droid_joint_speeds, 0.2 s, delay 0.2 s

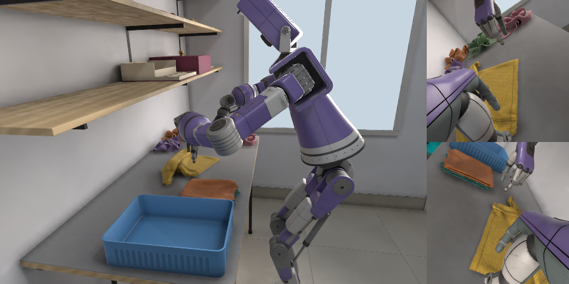R joints 63 71 -62 115 86 -45 -31, 405 -211 105, 0 0 -100, 44 90 0, 23, tips 15 21 125, 15 73 126, 6 44 74, -10 40 66. L joints 77 40 -69 97 83 -58 -35, 467 52 107, -1 -1 -100, -15 99 0, 23, tips 15 -20 124, 15 -73 125, 7 -44 74, -10 -40 66. Torso joints 452. Base. Camera 130 1168 569, 21 -93 -32, -98 -21 -3

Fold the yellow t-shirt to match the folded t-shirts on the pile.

[-0.09, -0.22, -0.10, -0.22, -0.13, 0.11, -0.08, 0.77, 0.000, 0.000, 0.000, 0.000, 0.000, 0.000, 0.000, 0.000, 0.000, 0.000, 0.000, 0.000, -0.07, -0.21, -0.04, -0.35, 0.04, 0.02, -0.35, 0.76, 0.000, 0.000, 0.000, 0.000, -0.006, 0.000, 0.000, 0.000, 0.000, 0.000, 0.000, 0.000, 0.000, 0.000, 0.000, 0.00]
